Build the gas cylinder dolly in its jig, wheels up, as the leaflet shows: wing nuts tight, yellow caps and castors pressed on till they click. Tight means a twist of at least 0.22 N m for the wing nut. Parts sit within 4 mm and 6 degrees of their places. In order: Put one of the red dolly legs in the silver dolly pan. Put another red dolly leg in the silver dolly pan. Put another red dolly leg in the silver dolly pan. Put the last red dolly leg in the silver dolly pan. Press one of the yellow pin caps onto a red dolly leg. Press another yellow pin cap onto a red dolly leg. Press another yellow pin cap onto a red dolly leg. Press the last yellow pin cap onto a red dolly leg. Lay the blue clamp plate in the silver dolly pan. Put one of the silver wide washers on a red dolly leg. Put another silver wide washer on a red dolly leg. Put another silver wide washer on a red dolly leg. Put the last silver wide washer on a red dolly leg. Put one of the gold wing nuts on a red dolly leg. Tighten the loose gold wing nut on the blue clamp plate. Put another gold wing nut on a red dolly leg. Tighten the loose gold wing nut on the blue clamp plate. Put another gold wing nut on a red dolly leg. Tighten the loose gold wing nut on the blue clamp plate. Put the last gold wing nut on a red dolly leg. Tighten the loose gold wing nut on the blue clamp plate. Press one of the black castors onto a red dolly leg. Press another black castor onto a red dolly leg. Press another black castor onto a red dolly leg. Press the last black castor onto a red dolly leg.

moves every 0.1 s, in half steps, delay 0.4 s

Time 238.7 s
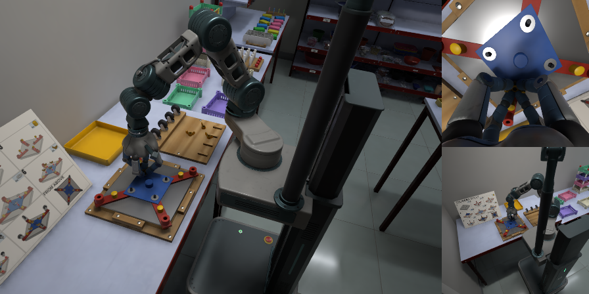C539 R452672429500600501403500523012t500481654i516500657m500513654r487500657e501562458

R496498499500590500500m500490495
R496498499499564502500r524500485
R494498498499536502500
R494498498t500503499m499490495
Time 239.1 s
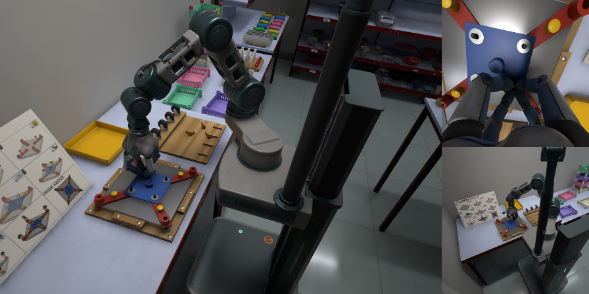C539 R452672430500600500446500584012t500482654i516500656m500513654r486500657e502563459

Rm499490495r524500484
R494498498499500502500m499490495r525500484
Ri477500486m499490495
R494498498499508502500m499490495
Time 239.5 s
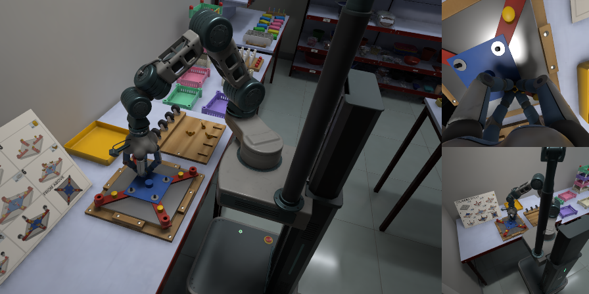C539 R453672430500600500491500600012t500482654i515500656m500513655r486500657e501563459

R494498498499542502500m499490495
R494498498499576502500m499490495r525500483
R494498498499594502500m498490495e503508499
R494498498500594500500m498490495r526500483
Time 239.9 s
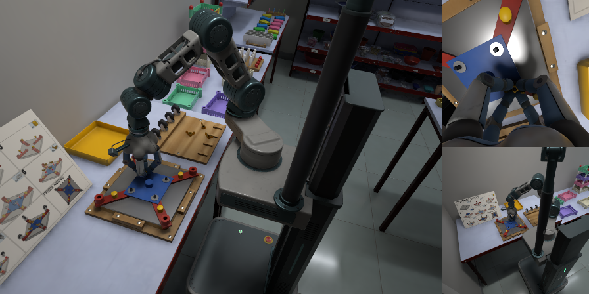C539 R453672430500600500494500600013t500482654i515500656m500513655r486500657e501563459

R494498498499574502500t500502499m498490494
R496498499499548502500m498490495
R496498499499524502500i478500487m498490495
Rm498490495r526500483
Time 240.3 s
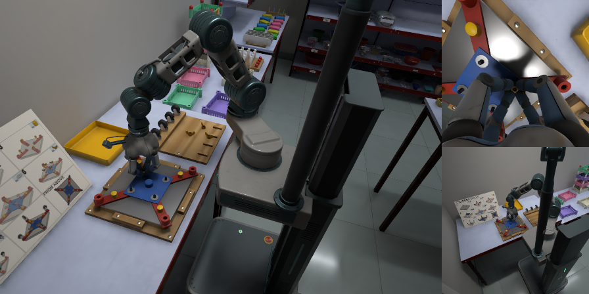C539 R453672430500600500545500589013t500482654i515500656m500513655r486500657e502563459

Ri478500486m498491495
Rt500502500i477500486m498491495
R500500500500500500500m497491495r526500482
Rm497491495
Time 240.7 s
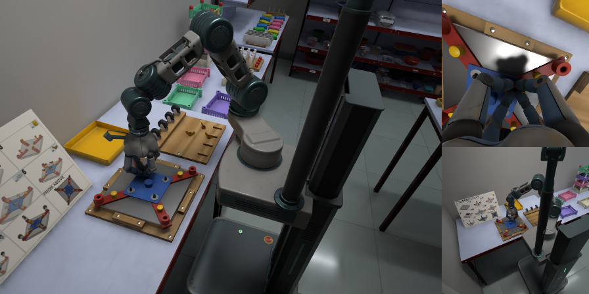C539 R453672429500600500570500572013t500482654i516500656m500513655r486500657e502563459

Ri478500486m497491495
Rm497492496
Rm497492496r526500482
R498500499500494500500t500501499i487500493m498495498r515500491
R496498499500484500500t500501500i499500500m500499500r501500500
R494498498500480500500t500498500i502500500m500502500r498500500
R496498499t500496501i503500500m500503500r497500500
R498490499t500496500m500502499
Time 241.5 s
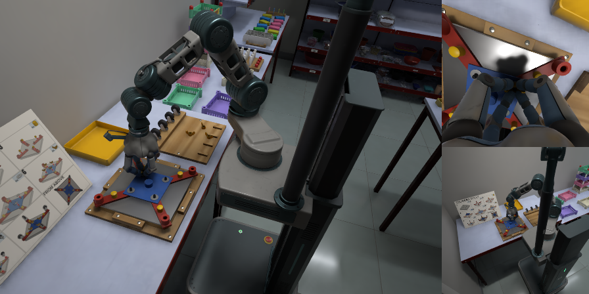C539 R453672429500600500570500572013t500481655i516500656m500513655r487500656e502563459

R499468502t500498500
R499458502500492500500t500502500i501500500
R500468500500474500500t500503500m500499499
R500486500500452500500t500501501i504500500m500504501r494500500
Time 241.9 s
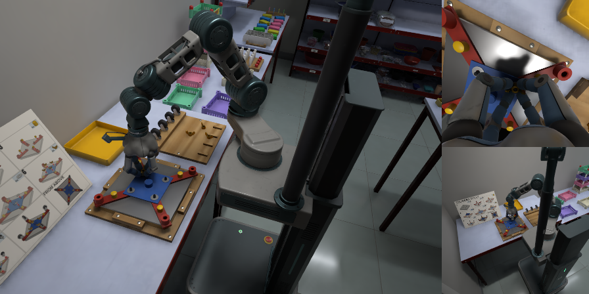C539 R452672429500600500562500578019t500479655i518500657m500517656r483500657e502563459

R500496500500434500500t500498502i505500501m500506502
R500500500500420500500t500496501m500506502r494500500
R500500500500414500500t500497501
R500500500500414500500m500503501
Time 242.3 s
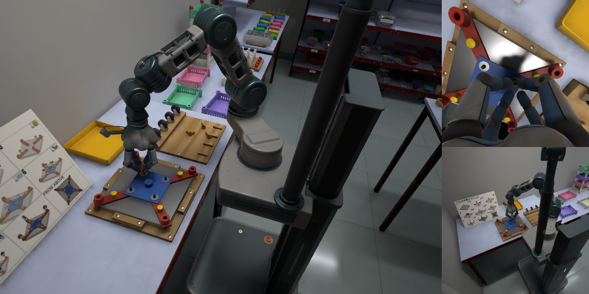C539 R452665429500600500552500585018t500480655i519500657m500517655r483500657e504561460

R500500500500414500500i501500500r499500501
R500500500500414500500
R500500500500414500500
R500500500500414500500e504502501
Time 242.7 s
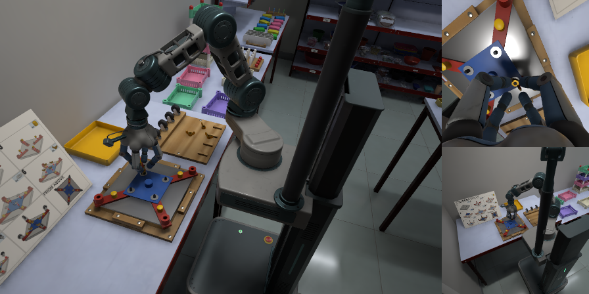C539 R452665429500600500498500600028t500476657i524500658m500523657r476500657e504560460

R500500500500414500500
R500500500500414500500
R500500500500414500500
R500500500500414500500
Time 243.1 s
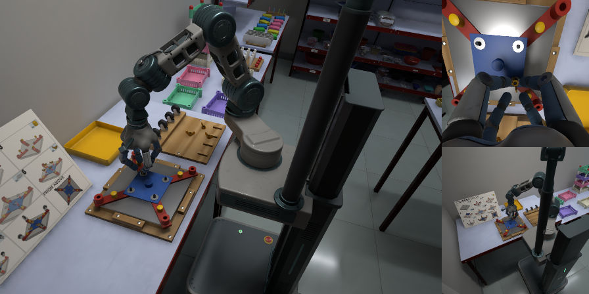C539 R452665429500600500441500581029t500476657i524500658m500524657r476500658e504560460

R500500500500414500500
R500500500500414500500
R500500500500414500500
R500500500500414500500
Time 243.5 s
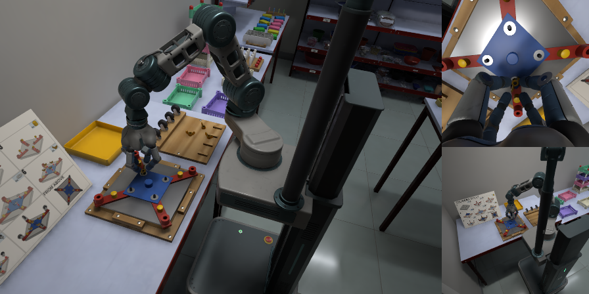C539 R452665429500600500405500531029t500476657i524500658m500524657r476500658e504560460

R500500500502414501500
R500500500502414501500e506502500
R500500500500414500500
R502500501500414500500
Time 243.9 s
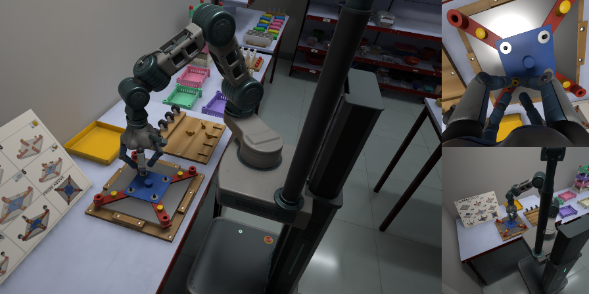C539 R452665429500600500404500470029t500476657i524500658m500524657r476500658e503559460

R500500500500414500500
R500500500500414500500
R500500500500414500500
R500500500500414500500
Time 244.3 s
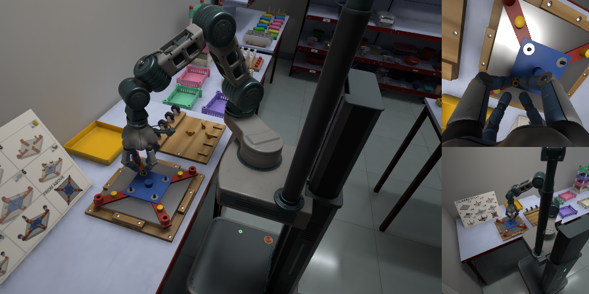C539 R452665429500600500439500421029t500476657i524500658m500524657r476500658e504560460

R500498500500414500500
R500498500500414500500
R500500500500414500500
R500504500500424500500
